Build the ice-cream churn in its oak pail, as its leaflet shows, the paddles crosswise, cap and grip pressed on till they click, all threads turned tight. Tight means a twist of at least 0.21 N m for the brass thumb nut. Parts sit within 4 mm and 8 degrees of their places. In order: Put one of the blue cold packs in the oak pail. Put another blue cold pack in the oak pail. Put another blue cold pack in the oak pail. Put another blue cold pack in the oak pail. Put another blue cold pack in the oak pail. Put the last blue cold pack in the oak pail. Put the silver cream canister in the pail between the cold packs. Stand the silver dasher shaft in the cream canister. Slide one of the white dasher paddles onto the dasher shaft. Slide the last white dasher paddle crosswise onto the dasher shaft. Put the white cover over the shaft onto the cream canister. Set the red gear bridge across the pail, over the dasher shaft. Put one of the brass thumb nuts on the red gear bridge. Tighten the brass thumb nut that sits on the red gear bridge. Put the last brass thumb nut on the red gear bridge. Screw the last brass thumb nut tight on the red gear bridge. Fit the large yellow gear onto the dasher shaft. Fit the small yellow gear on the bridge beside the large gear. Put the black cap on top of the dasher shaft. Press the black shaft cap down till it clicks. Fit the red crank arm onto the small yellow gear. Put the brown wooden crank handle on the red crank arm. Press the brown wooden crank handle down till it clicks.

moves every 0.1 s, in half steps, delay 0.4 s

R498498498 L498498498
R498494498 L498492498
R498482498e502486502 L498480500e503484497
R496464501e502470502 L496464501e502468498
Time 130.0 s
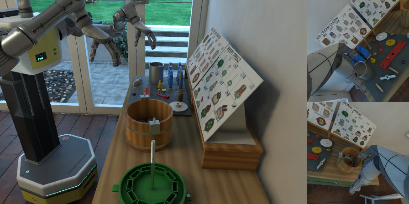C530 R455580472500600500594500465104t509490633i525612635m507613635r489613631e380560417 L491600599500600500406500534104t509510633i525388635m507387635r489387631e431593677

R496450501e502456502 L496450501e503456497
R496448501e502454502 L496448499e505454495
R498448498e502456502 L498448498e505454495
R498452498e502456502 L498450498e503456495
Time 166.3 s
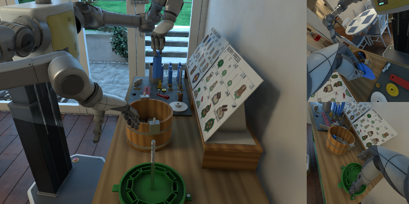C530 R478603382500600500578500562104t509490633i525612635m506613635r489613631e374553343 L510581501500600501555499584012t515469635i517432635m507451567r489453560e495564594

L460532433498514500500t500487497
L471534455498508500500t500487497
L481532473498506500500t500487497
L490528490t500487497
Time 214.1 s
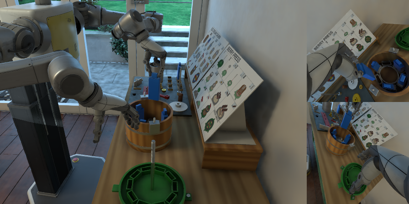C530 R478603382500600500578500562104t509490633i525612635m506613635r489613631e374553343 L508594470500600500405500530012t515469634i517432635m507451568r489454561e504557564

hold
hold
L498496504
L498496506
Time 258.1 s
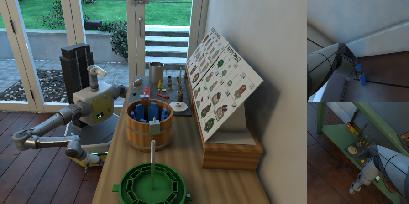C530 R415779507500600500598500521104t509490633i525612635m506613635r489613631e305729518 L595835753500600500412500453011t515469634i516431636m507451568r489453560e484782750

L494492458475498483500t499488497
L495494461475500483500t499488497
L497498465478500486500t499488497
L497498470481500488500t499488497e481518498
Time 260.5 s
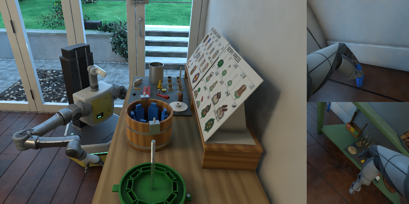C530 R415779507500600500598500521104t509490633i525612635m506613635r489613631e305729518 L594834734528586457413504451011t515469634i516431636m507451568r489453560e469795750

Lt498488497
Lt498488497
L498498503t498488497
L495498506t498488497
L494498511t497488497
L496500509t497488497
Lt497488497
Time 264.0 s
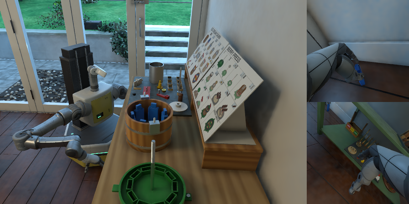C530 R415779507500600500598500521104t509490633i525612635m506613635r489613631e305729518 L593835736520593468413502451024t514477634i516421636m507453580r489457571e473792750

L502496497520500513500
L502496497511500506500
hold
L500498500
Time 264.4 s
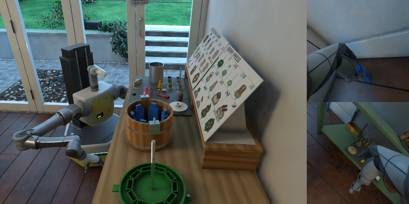C530 R415779507500600500598500521104t509490633i525612635m506613635r489613631e305729518 L594834736506599490412501452024t514477634i516421636m507453580r489457571e481788747

L499498502500500500500
hold
hold
hold
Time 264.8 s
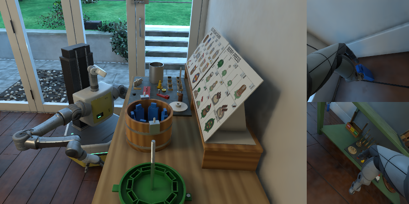C530 R415779507500600500598500521104t509490633i525612635m506613635r489613631e305729518 L594834736500600500412500452024t514477634i516421636m507453580r489457571e485786745

L499502502
L499504504500502500500
L498506506
L496504505500502500500
L498502503500502500500
hold
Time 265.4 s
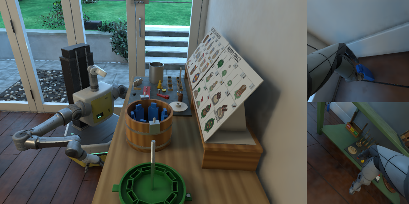C530 R415779507500600500598500521104t509490633i525612635m506613635r489613631e305729518 L594834736500600500412500452024t514477634i516421636m507453580r489457571e485786745

hold
Lt501497500i500503500
Lt501494500i500506500
Li500506500
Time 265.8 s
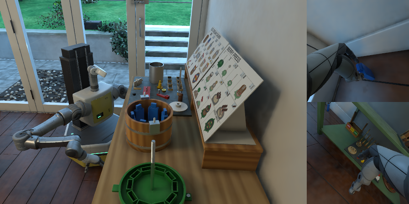C530 R415779507500600500598500521104t509490633i525612635m506613635r489613631e305729518 L593835737500600500411500454024t514477634i516421636m507453580r489457571e484787746

Lt501495500i500507500
Lt501496500i500507500
Lt501496500i500507500
Lt500499500i500507500
Lt500496499i500505498
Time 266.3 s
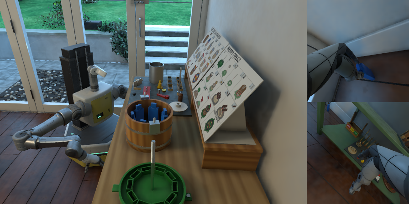C530 R415779507500600500598500521104t509490633i525612635m506613635r489613631e305729518 L593835737500600500411500454017t515472634i516426636m507453580r489457571e484786746

Lt501491498i502508497m500500498r500500498
Lt501486496i502511496m500500496r500500497
Lt501487497r500500497
Lt501487497i501512497m500500497r500500497
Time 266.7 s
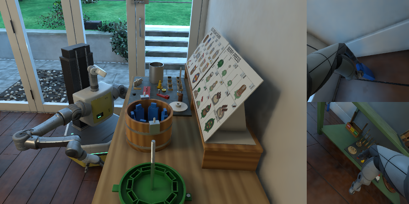C530 R415779507500600500598500521104t509490633i525612635m506613635r489613631e305729518 L593835737500600500411500454012t515471635i516431636m507453580r489457571e484786746

Lt501488497m500500497r500500497
Lt501488497m500500497r500500497
Lt501488497m500500497r500500497
L500496500t501488497i502512496m500500497r500499497
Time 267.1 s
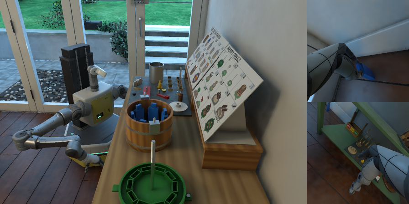C530 R415779507500600500598500521104t509490633i525612635m506613635r489613631e305729518 L593835737500600500411500454011t515469634i517432636m507453577r489456569e484787746

L500488500t501488497m500500497r500499497
L498474499t501488497m500500497r500499497
L498458496t501488497m500500497r500499498
L496444492t501488497m500499497r500499498e506478515
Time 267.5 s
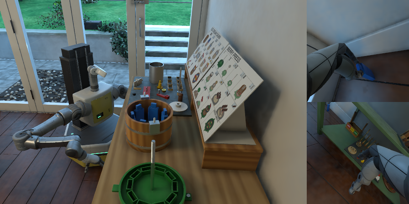C530 R415779507500600500598500521104t509490633i525612635m506613635r489613631e305729518 L593835737500600500411500454011t515470634i516432636m507452574r489456566e484786746

L495426486t501488497r500499499
L492416481t501488497r500499499
L488410473t501488497
L485410466t501488497
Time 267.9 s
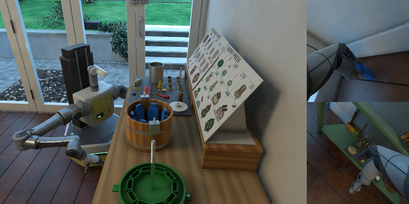C530 R415779507500600500598500521104t509490633i525612635m506613635r489613631e305729518 L593831736500600500411500454011t515470634i517432636m507452569r489455561e484785747

L485412464t501488497
L487418465t501488497
L487432468t501488497
L489444474t501488497e517480501
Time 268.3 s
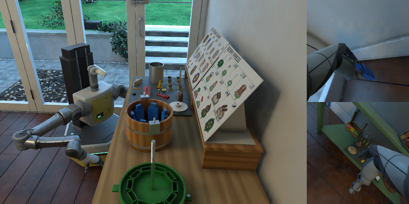C530 R415779507500600500598500521104t509490633i525612635m506613635r489613631e305729518 L591815733500600500411501454012t515470634i517432636m507451567r489454560e486781750

L491460483t501488497
L496472489t501488497
L498486493t501488497
Lt501488497
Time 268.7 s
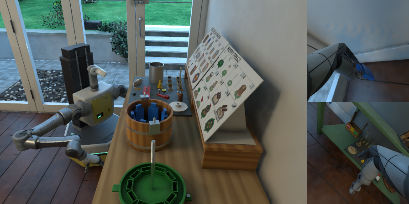C530 R415779507500600500598500521104t509490633i525612635m506613635r489613631e305729518 L589799725501600500411501454012t515470634i517432636m507451567r489454560e490777750

Lt501488497
Lt501488497
Lt501488497
R498496499 L500494500t501488497
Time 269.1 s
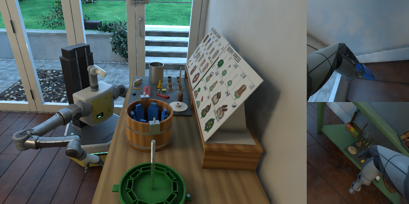C530 R415779507500600500598500521104t509490633i525612635m506613635r489613631e305729518 L587793723500600500411500454012t515470634i517432636m507451567r489454560e491774750

R498490499e501490498 L500488500t501488497e500490500
R500482500e501480498 L499480502t501488497e500482500
R499474502e501474498 L499474502t501488497e500476500
R499470502e500470500 L500468500t501488497e501470498
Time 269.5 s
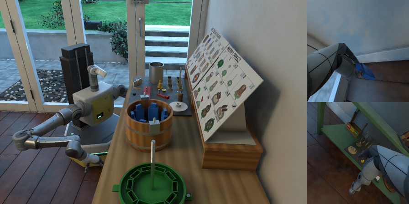C530 R415779507500600500598500521104t509490633i525612635m506613635r489613631e305729518 L587793722500600500411500454012t515470634i517432636m507451567r489454560e491774750

R500464500e501464498 L500460500t501488497e501462498
R500458500e501458498 L498454499t501488497e500458500
R497450500e500456500 L497452500t501488497e501458498
R497444500e500454500 L499446502t501488497e503454500
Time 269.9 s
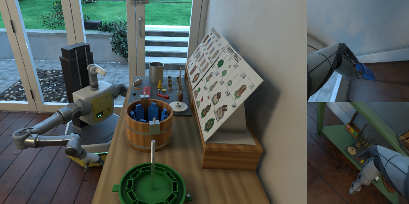C530 R415776507500600500598500521104t509490633i525612635m506613635r489613631e305726518 L587790723500600500411500454012t515470634i517432636m507451567r489454560e491771750

R500448500e501454498 L500446500t501488497e503454500
R500456500e501456498 L500452500t501488497e503456500
R498460499e501460498 L500458500t501488497e501460498
R497458500e500460500 L499458502t501488497e500460500
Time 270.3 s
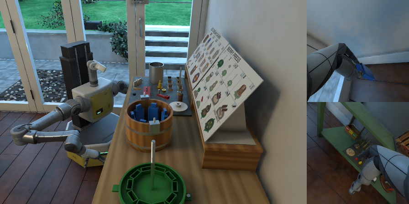C530 R415767507500600500598500521104t509490633i525612635m506613635r489613631e305717518 L587781722500600500411500454012t515470634i517432636m507451567r489454560e492763750

R499460502e501460498 L499458502t501488497e500460500
R499460502e501460498 L499456502t501488497e501460498
R500460500e501460498 L500458500t501488497e501460498
R498460499e501460498 L498458499t501488497e501460498
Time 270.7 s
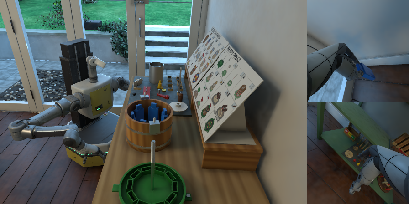C530 R415757507500600500598500521104t509490633i525612635m506613635r489613631e305708518 L588772722500600500411500454012t515470634i517432636m507451567r489454560e492754750

R498458499e501458498 L498456499t501488497e501458498
R497456500e500458500 L499456502t501488497e500458500
R499458502e501458498 L499456502t501488497e500458500
R499460502e501460498 L499458502t501488497e501460498
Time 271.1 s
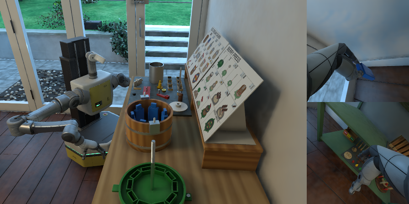C530 R415749507500600500598500521104t509490633i525612635m506613635r489613631e305700518 L588763723500600500411500454012t515470634i517432636m507451567r489454560e492745750

R500458500e501460498 L500456500t501488497e501460498
R497458500e501460498 L500456500t501488497e501460498
R497458500e501458498 L498456499t501488497e501458498
R499458502e501458498 L497456500t501488497e500458500
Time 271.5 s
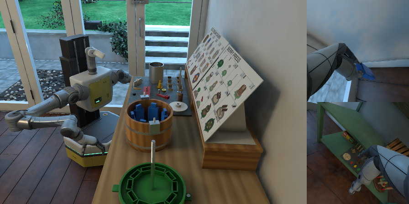C530 R415741507500600500598500521104t509490633i525612635m506613635r489613631e305691518 L587756723500600500411500454012t515470634i517432636m507451567r489454560e492737750

R500458500e501458498 L499456502t501488497e500458500
R498458499e501458498 L500456500t501488497e501458498
R497454500e501456498 L500454500t501488497e501456498
R499454502e501456498 L497454500t501488497e501456498
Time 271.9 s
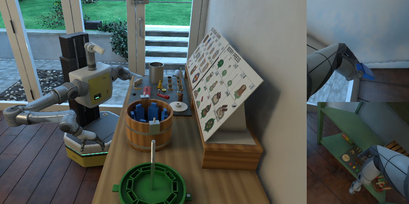C530 R415732507500600500598500521104t509490633i525612635m506613635r489613631e305683518 L588746722500600500411500454012t515470634i517432636m507451567r489454560e492728750

R499452502e501456498 L499452502t501488497e501456498
R498456499e501456498 L500454500t501488497e501456498
R497456500e501456498 L500452500t501488497e501456498
R499456502e501456498 L497454500t501488497e500456500
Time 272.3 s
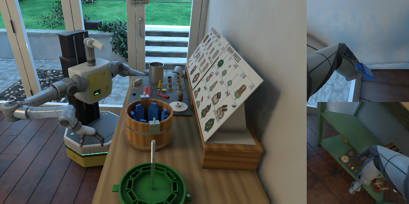C530 R415723507500600500598500521104t509490633i525612635m506613635r489613631e305674518 L588737722500600500411500454012t515470634i517432636m507451567r489454560e492719750

R499456502e501456498 L497454500t501488497e500456500
R498456499e501456498 L499454502t501488497e501456498
R498454499e501456498 L500454500t501488497e501456498
R499452502e501456498 L498452499t501488497e501456498
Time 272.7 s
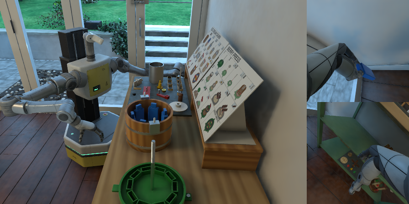C530 R415714507500600500598500521104t509490633i525612635m506613635r489613631e305665518 L588728722500600500411500454012t515470634i517432636m507451567r489454560e492710750

R499454502e501456498 L497452500t501488497e501456498
R497456500e501454498 L499452502t501488497e501456498
R497456500e501456498 L499454502t501488497e501456498
R497454500e501456498 L500454500t501488497i502511497e501456498
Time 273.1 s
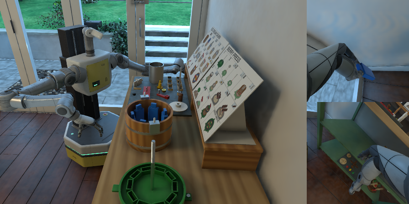C530 R415704507500600500598500521104t509490633i525612635m506613635r489613631e305655518 L588719723500600500411500454012t515470634i517432636m507451567r489454560e492701750

R499454502e501456498 L498454499t501488497e501456498
R497456500e501456498 L497454500t501487497e501456498
R497456500e501456498 L497454500t500487497e500456500
R497458500e501456498 L499456502t500487497e501456498
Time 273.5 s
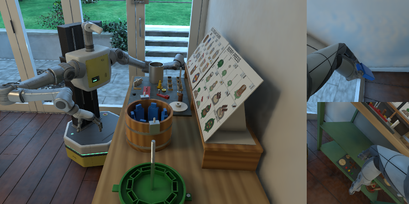C530 R415695507500600500598500521104t509490633i525612635m506613635r489613631e305646518 L588709723500600500411500454012t515470634i517432636m507451567r489454560e492692750

R499464502e503458500 L500462500t500487497e498458499
R500470500e503466500 L500468500t500488496e498466499
R499478502e501476498 L497476500t500488496e500476500
R497484500e501486498 L497484500t500488497e501486498
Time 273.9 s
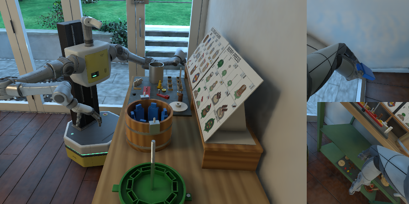C530 R415686507500600500598500521104t509490633i525612635m506613635r489613631e305637518 L587700722500600500411500454011t515469634i517432636m507451567r489454560e492682750

Lt500488497
Lt500488497
Lt501487497
Lt501487497
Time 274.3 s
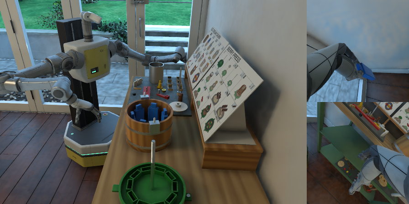C530 R415680507500600500598500521104t509490633i525612635m506613635r489613631e305630518 L588694722500600500411500454011t515469634i517432636m507451567r489454560e491675750

Lt501488497
Lt501488497
R499494502 L500492500t501488497
R499488502e501490498 L500486500t501488497e501490498
R497480500e501480498 L497478500t501488497e501480498
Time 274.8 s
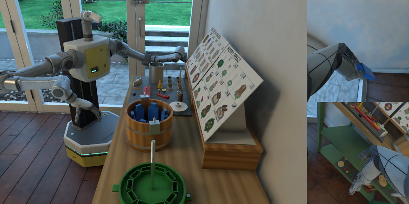C530 R415679507500600500598500521104t509490633i525612635m506613635r489613631e305629518 L588694722500600500411500454011t515469634i517432636m507451567r489454560e491675750

R497472500e501472498 L497470500t501488497e500472500
R497466500e501466498 L497464500t501488497e501466498
R498458499e504458498 L499456502t501488497e501458498
R498450499e501452498 L499448502t501488497e501454498
R499444502e501450498 L499442502t501488497e504450498
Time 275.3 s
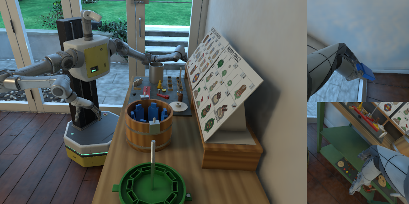C530 R415677507500600500598500521104t509490633i525612635m506613635r489613631e305627518 L588691722500600500411500454011t515469634i517432636m507451567r489454560e491673750

R498444503e501450498 L498442499t501488497e506450499
R497450500e501454498 L497448500t501488497e504454498
R497456500e501458498 L499454502t501488497e501456498
R498456499e501456498 L499454502e501456498
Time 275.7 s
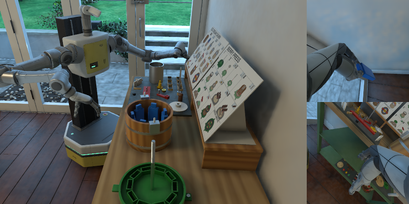C530 R415669507500600500598500521104t509490633i525612635m506613635r489613631e305619518 L588683723500600500411500454011t515469634i517432636m507451567r489454560e491664750

R497454500e501456498 L497454500e501456498
R497452500e501454498 L497452500e501456498
R499456502e501456498 L499454502e501456498
R499456502e504456498 L499454502e501456498
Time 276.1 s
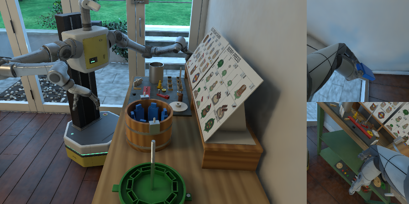C530 R415658507500600500598500521104t509490633i525612635m506613635r489613631e305609518 L588672722500600500411500454011t515469634i517432636m507451567r489454560e492654750

R497454500e501454498 L497452500e503454500
R497454500e501456498 L497452500e503456500
R497460500e501460498 L497458500e501460498
R497458500e501460498 L500456500e502460497
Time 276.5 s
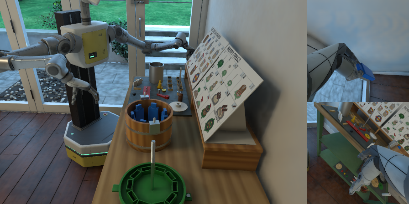C530 R415649507500600500598500521104t509490633i525612635m506613635r489613631e305600518 L588663722500600500411500454011t515469634i517432636m507451567r489454560e492645750

R497456500e501458498 L500456500e502458497
R497458500e501458498 L497456500e501458498
R499456502e504456498 L497454500e501458498
R497458500e504458498 L497456500e501458498
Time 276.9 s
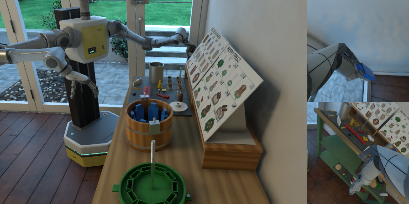C530 R415640507500600500598500521104t509490633i525612635m506613635r489613631e305591518 L587654722500600500411500454011t515469634i517432636m507451567r489454560e492636750

R497456500e501456498 L499454502e501456498
R497456500e501456498 L499454502e501456498
R497454500e501456498 L497454500e501456498
R497456500e501458498 L497456500e501458498
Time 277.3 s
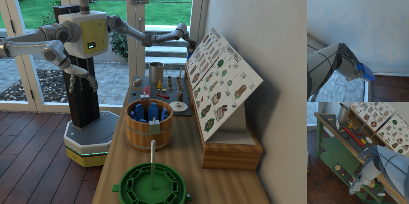C530 R415631507500600500598500521104t509490633i525612635m506613635r489613631e305582518 L588645722500600500411500454011t515469634i517432636m507451567r489454560e492628750

R497456500e501456498 L497454500e501458498
R499456502e504456498 L499454502e502456497
R499456502e504456498 L499452502e502454497
R497454500e501454498 L497452500e501454498
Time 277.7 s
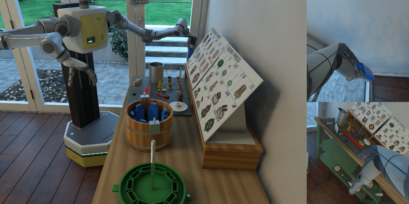C530 R415622507500600500598500521104t509490633i525612635m506613635r489613631e305573518 L588636722500600500411500454011t515469634i517432636m507451567r489454560e492619750

R496454502e501454498 L497452500e501454498
R496458502e501456498 L497458500e501456498
R497466500e501460498 L497464500e500460497
R497474500e504470498 L497472500e500470497
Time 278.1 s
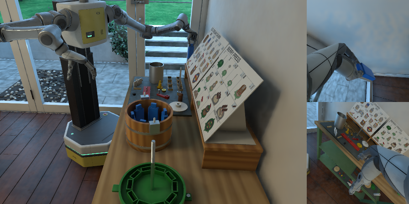C530 R415613507500600500598500521104t509490633i525612635m506613635r489613631e305564518 L588627723500600500411500454011t515469634i517432636m507451567r489454560e492609750

R497482500e503480500 L500480500e501480498
R497490500
hold
hold
